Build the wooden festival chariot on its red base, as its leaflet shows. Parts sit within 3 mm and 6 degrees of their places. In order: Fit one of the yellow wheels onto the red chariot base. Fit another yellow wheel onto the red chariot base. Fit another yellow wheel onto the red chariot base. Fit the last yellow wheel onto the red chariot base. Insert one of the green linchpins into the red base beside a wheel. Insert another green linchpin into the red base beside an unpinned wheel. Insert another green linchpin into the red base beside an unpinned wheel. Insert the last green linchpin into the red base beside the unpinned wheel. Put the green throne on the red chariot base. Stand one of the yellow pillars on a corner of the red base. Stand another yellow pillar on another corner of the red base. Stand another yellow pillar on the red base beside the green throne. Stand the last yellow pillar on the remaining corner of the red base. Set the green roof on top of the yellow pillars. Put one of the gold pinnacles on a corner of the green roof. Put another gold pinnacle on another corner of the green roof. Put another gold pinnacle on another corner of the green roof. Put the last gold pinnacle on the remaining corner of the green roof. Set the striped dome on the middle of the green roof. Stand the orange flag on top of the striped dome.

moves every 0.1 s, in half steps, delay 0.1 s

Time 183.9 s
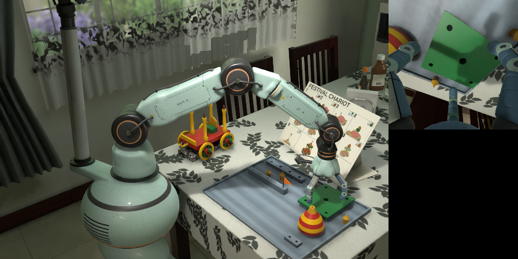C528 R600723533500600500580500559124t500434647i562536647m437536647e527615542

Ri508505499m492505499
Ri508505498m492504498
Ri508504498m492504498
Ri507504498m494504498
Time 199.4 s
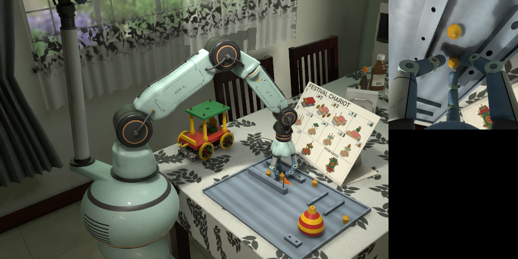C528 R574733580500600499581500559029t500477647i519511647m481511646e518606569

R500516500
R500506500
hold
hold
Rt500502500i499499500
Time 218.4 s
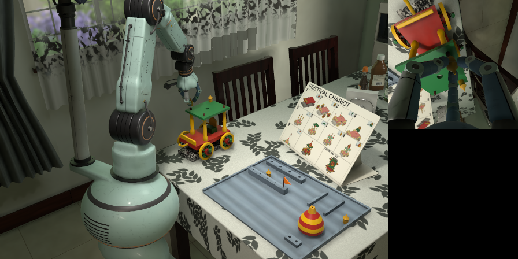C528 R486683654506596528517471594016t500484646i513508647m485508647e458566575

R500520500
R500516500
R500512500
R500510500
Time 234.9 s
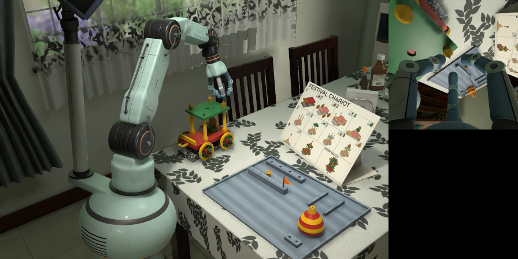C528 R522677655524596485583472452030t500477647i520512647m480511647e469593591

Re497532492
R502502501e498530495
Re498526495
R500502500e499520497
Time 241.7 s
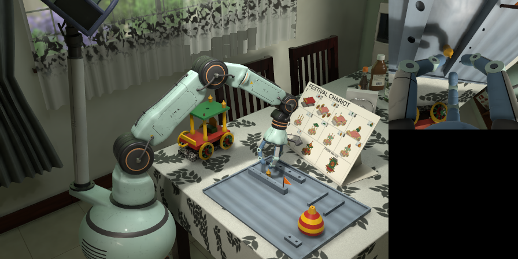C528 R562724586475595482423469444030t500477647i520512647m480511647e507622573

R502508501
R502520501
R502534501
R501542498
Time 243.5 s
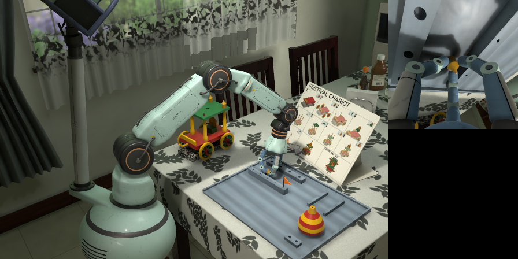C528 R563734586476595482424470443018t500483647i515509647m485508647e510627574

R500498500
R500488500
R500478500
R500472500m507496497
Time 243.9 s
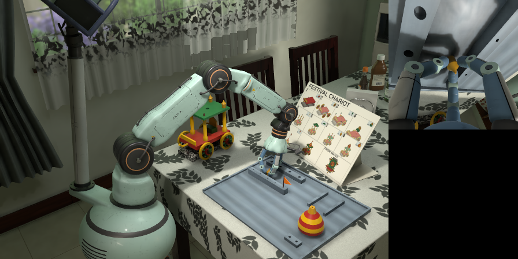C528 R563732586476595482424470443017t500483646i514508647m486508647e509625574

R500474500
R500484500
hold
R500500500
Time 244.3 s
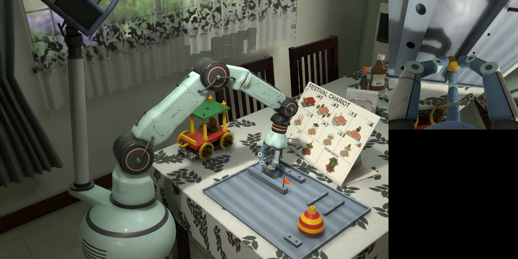C528 R563728586476595482424470443017t500483646i514508647m486508647e508623573

hold
R499498502
R492492508500496500500
R481482514503488499500
R464466528505476498500
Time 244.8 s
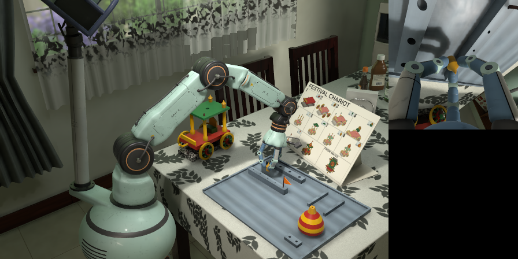C528 R561726588477595482426470440017t500483646i514508647m486508647e506621574

R448448541506466496500
R432432554506456496500
R422426561508450497500
R428434557507454499500
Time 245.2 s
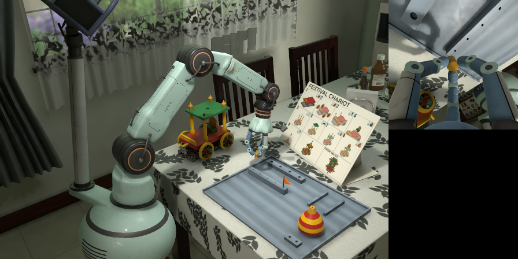C528 R547713598486597480448476418017t500483646i514508647m486508647e491608576

R439444548505460498500
R455460535503470499500
R462466529503474499500
R457464534503472499500
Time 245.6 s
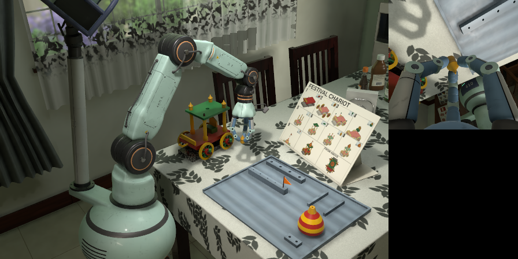C528 R536703607493598480470479407017t500483646i514508647m486508647e479600575

R450456542503466499500
R451458540500468500500
R455464535500472500500
R460468533500474500500
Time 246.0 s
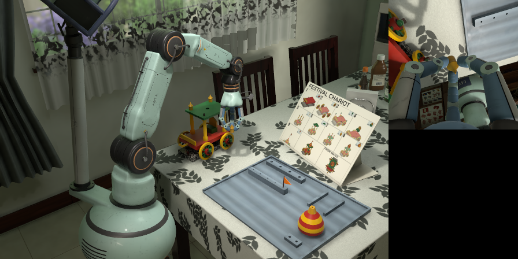C528 R526694615499598480492480402017t500483646i514508647m486508647e470595574

R457464534499472497500
R445456544499464497500
R431448556496454498500
R428448557494452498500
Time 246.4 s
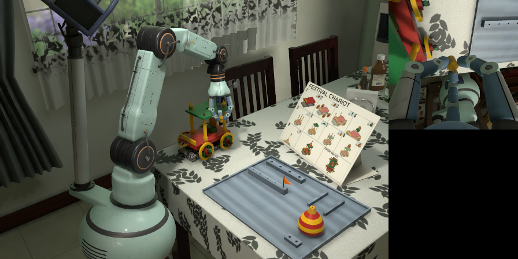C528 R514685625507598480519479404017t500483646i514508647m486508647e463592572

R429452555494454498500
R441466547496462498500
R457484534498472499500
R477506519497486501500
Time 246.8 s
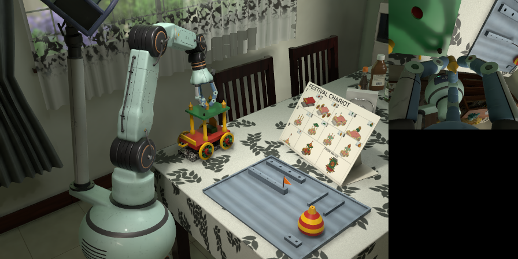C528 R501677635515597480545475415017t500483646i514508647m486508647e458591572

R492518508499494502500
R499516502
hold
hold
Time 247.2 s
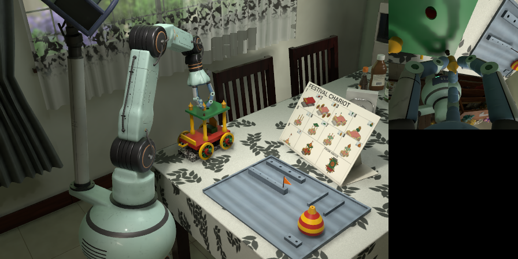C528 R500680636515597480548475416017t500483646i514508647m486508647e458592574

hold
R499508502
R499518502498500499500
R499522502
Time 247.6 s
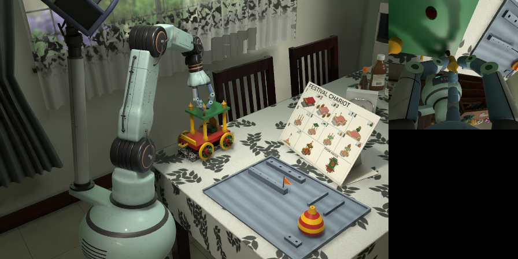C528 R500682636515597479548474416017t500483646i514508647m486508647e458592574

R499522502498500499500
R500520500
R500516500
R500512500
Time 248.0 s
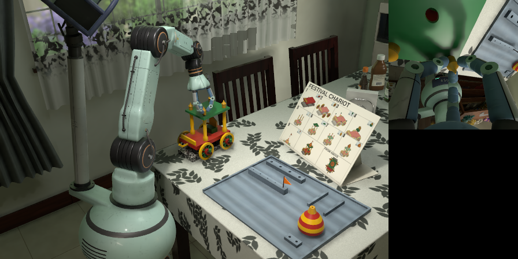C528 R500686636516596478548473416017t500483646i514508647m486508647e459593576

R500510500
hold
hold
Rt500504498i495498498m505497498
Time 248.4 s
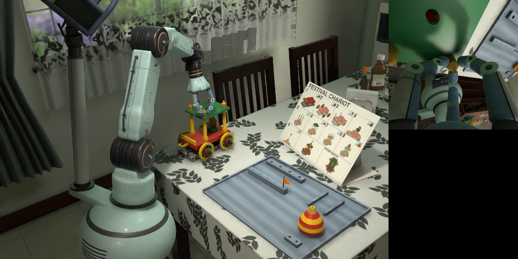C528 R500687636516596478548473416016t500483646i514508647m486508647e459593577

Rt500501499i498499499m502499499
Rt500499500i501500500m499501500
R501502498t500497500i503501500m497502500
Rt500495500i504502500m496503500
Rt500494500i506504500m495503500
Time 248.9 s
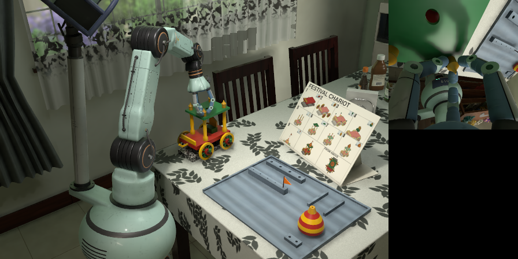C528 R500687636516596478548473416021t500481646i516509647m484509647e459593577

Rt500496500i504503500
Rt500499500
hold
hold
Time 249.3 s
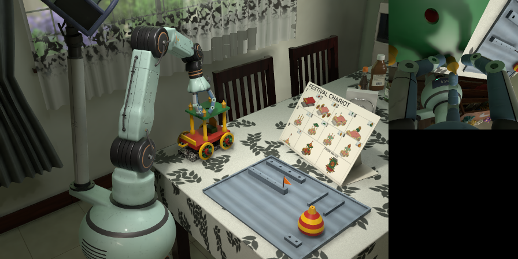C528 R500687636516596478548473416030t500477646i520512647m480511647e459593577

R499492502
R499480502
R500466500i499500500
R500458500
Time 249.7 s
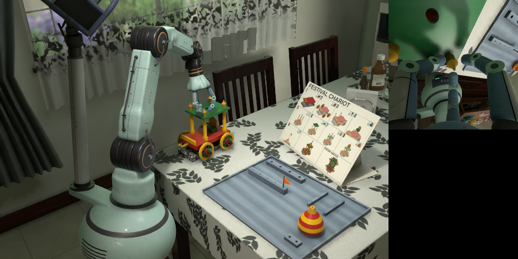C528 R500683636516596478548474416030t500477646i520512647m480512647e459592575

R500464500
R500476500
hold
R500496500
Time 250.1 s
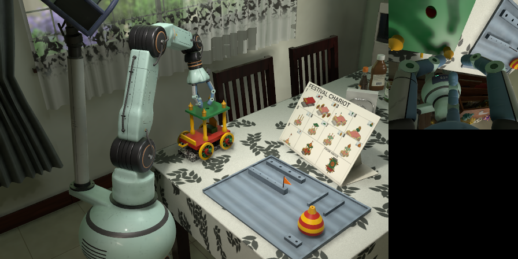C528 R500677636516596479548474416030t500477646i520512647m480512647e458592574

hold
hold
R508498490t500494501i505503500m495503500
R519494480t500482501i516509500m485509500
R538488462501502503500t500471500i526514500m475514500
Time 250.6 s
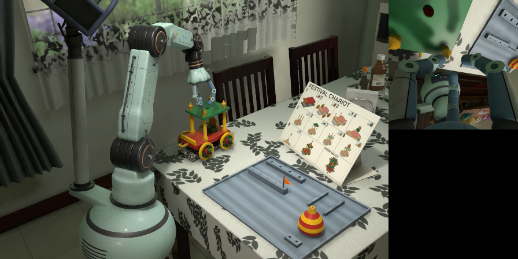C528 R502677634516596478548474416040t500471647i524514647m476514647e458591572

R556484443503502503500t500472500i525514500m475514500
R572478426506502502500
R581474415506500502500
R589474407505500504500
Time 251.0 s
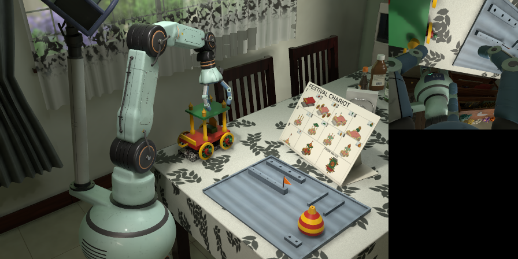C528 R517672619513598482548478415095t500444647i548528647m452527647e458588564

R588478409503502503500
R587486406504502502500
R582494408504502502500
R567502422504502502500
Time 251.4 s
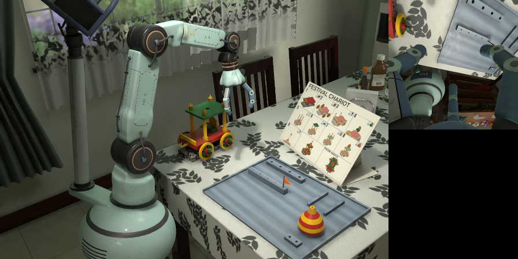C528 R536669599510598486547483413097t500443647i549528647m451528647e460588560

R554508438502500501500
R545510445502500501500
R540512447
R548516433502500501500
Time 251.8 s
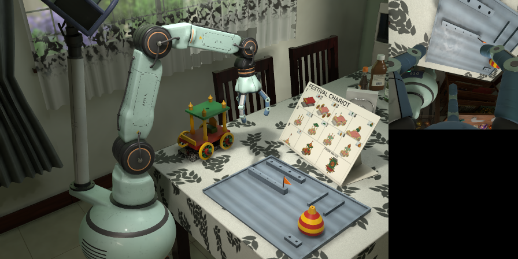C528 R546671586508599488547485413097t500443647i549528647m451528647e464589559

R556518417504502502500
R556518413503502503500
R549518419503500503500
R536514435502500501500
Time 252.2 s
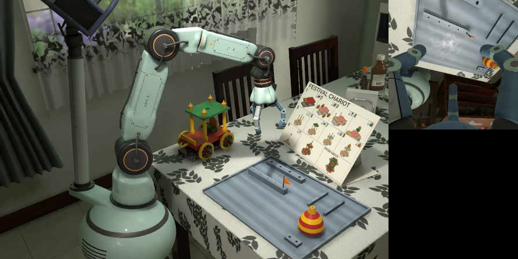C528 R558675568506599491547489412097t500443647i549528647m451528647e472591557

R528512444502502501500
R530518439502502501500
R537524422502500501500
R542534411504500502500
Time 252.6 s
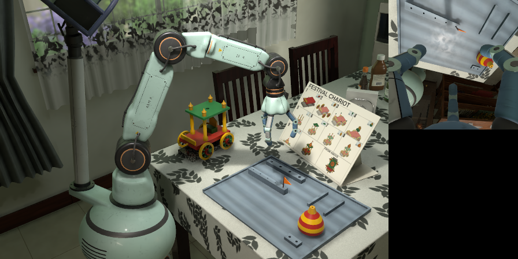C528 R565679553505600493546492412097t500443647i549528647m451528647e479593554

R541542407504502502500
R539548406504502502500
R536550409504502502500
R535554413504500502500
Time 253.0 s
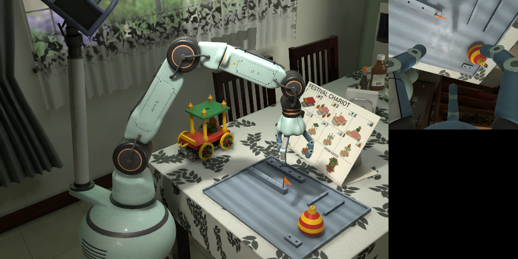C528 R574689533502600497545496411097t500443647i549528647m451528647e491599547

R534554414503500503500
R535554413
R535554413502502501500
R529554425502502501500
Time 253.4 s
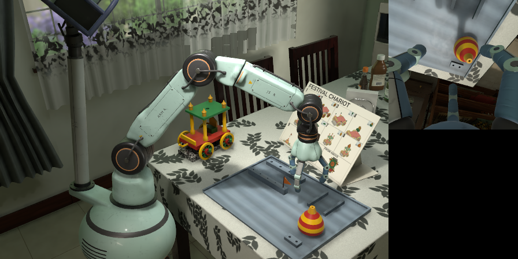C528 R581700514500600499545499411097t500443647i549528647m451528647e503608537

R523554440502500501500
R514542467
R505530489
R500516500
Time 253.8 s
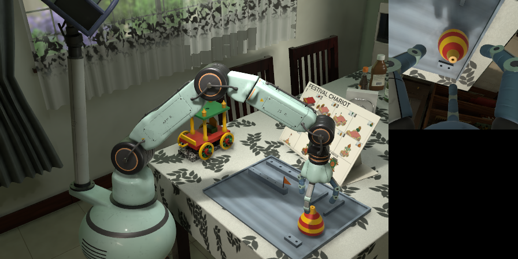C528 R585710506499600500545500411097t500443647i549528647m451528647e509615531

hold
hold
hold
R498510499
R497522501
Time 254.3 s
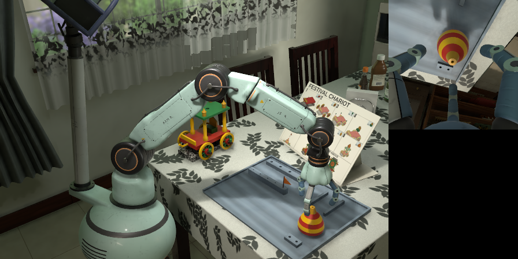C528 R585711506500600500545500411097t500443647i549528647m451528647e509615531

R499536502503502499500
R500548500
R498552499501500498500
R500552500
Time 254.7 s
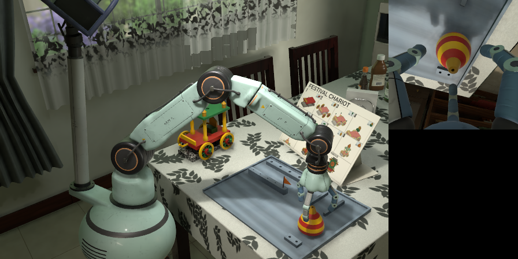C528 R584720506500600501544501410097t500443647i549528647m451528647e512618531

R500550500
R500548500
R500540500
R500526500
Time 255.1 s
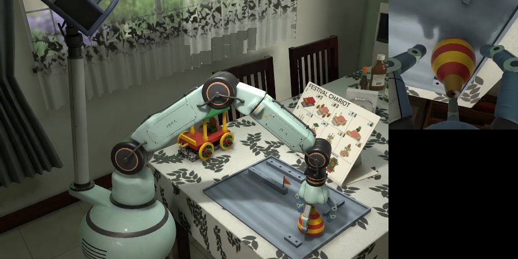C528 R585730506501600501544500410097t500443647i549528647m451528647e515622530

R497514501
hold
hold
hold
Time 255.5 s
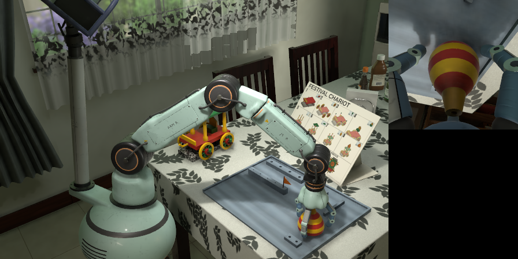C528 R584733506501600501544500410097t500443647i549528647m451528647e516623530

Rt500505500i496498500m504498500
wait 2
Ri496498500m504498500
Rt500502500i496498500m504498500
Ri496498500m504498500
Rt500504500i496497500m500501500
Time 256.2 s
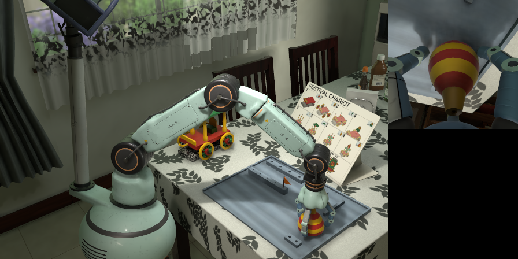C528 R584733506501600501544500410085t500449647i543525647m456525647e516623530

Rt500504500i500500499m499501500
Rt500504500
Rt500500499i499500500
Rt500507499i489493499m510494499
Rt500515497i479487496m521488496
R501498498t500522495i472484492m528484493
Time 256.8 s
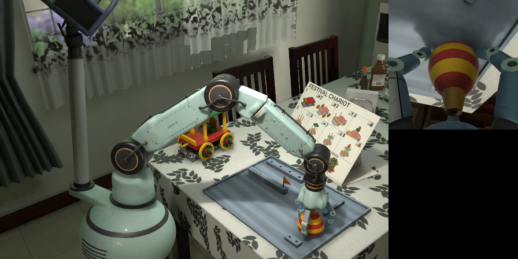C528 R584733506501600501544500410081t500453647i541524647m456525647e516623530

R500488500
R500476500i474485493
R500470500t500520496
R500472500m526485494
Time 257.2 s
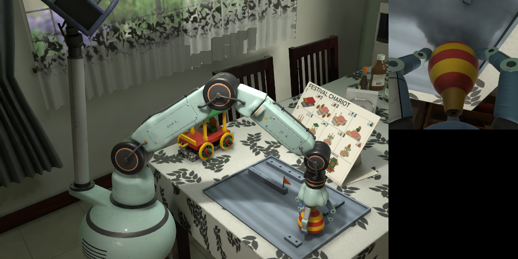C528 R584729506501600501544500410079t500454646i541524646m457525646e514621530

R500480500
hold
hold
hold
R496492509
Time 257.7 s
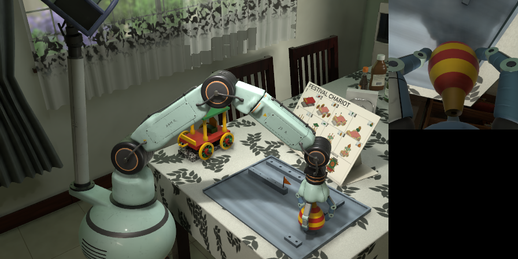C528 R584727506501600501544500410079t500454646i541524646m457525646e514620530

R490480520
R479464539500502500500
R470448557500504500500
R460430574499504502500
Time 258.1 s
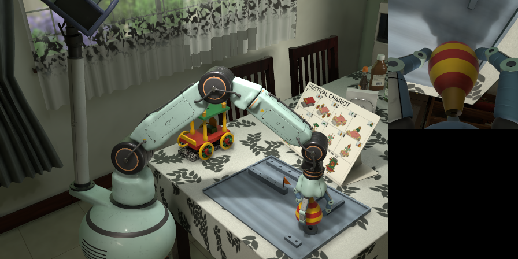C528 R581721512501600501543500410079t500454646i541524646m457525646e508613536

R455420585499504502500
R454416589500506500500
R451416590
R451416592501504503500
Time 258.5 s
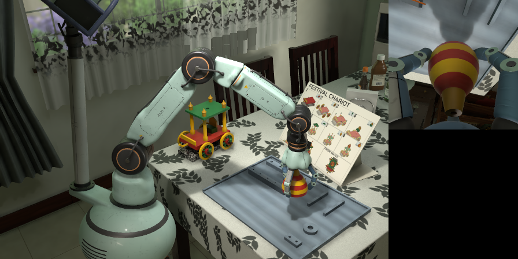C528 R571704531502600500540499408079t500454646i541524646m457525646e493600546

R450420594501506503500
R447428599501506503500
R446440597501506503500
R455454587
